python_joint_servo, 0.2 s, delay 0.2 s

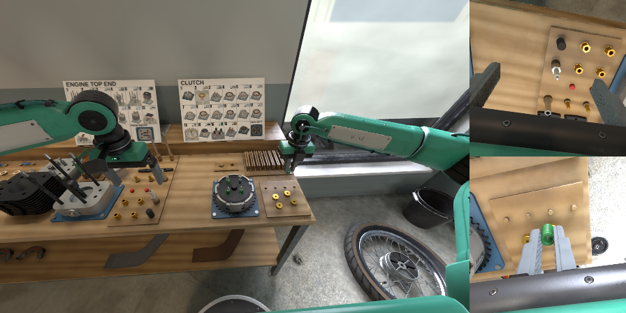R joints 94 51 -93 109 -88 89 59, 556 -248 112, 1 0 -100, -2 -100 0, 15. L joints 113 58 -98 125 105 -92 65, 452 249 202, 1 0 -100, 2 100 0, 110. Torso joints 555. Base. Camera 138 -6 547, 76 -5 -65, -7 -100 0
right.servo_j([1.638, 0.894, -1.616, 1.900, -1.538, 1.560, 1.023])
right.gripper.move(0.015)
left.servo_j([1.967, 1.019, -1.718, 2.186, 1.840, -1.602, 1.141])
left.gripper.move(0.110)
torso.move(0.555)
base.move(0.000, 0.000, 0.000)

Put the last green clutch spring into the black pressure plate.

right.servo_j([1.661, 0.683, -1.597, 1.878, -1.502, 1.580, 1.212])
right.gripper.move(0.008)
left.servo_j([1.968, 1.019, -1.718, 2.187, 1.839, -1.602, 1.141])
